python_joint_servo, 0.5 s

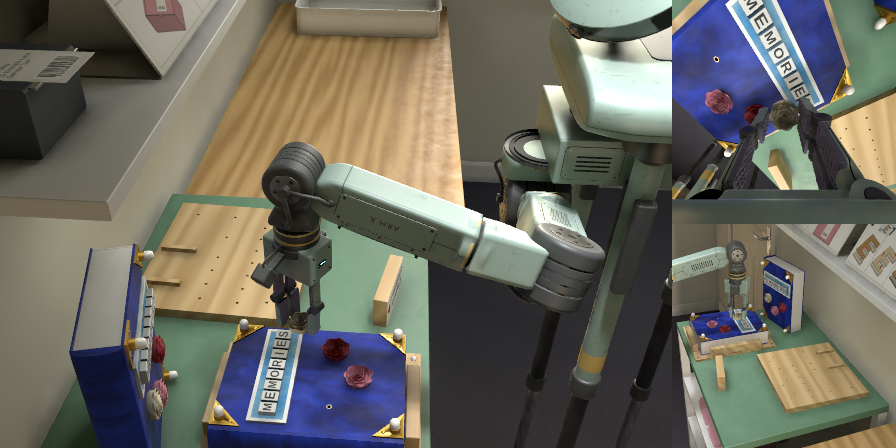R joints -90 107 72 95 70 105 -69, 604 312 143, 0 0 -100, 86 -52 0, 36. Torso joints 598. Base. Camera 473 1080 867, 8 -81 -58, -100 -10 -1
arm.servo_j([-1.575, 1.873, 1.265, 1.658, 1.227, 1.831, -1.206])
arm.gripper.move(0.036)
torso.move(0.598)
base.move(0.000, 0.000, 0.000)

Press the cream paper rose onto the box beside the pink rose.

arm.servo_j([-1.712, 1.851, 1.332, 1.546, 1.293, 1.805, -0.939])
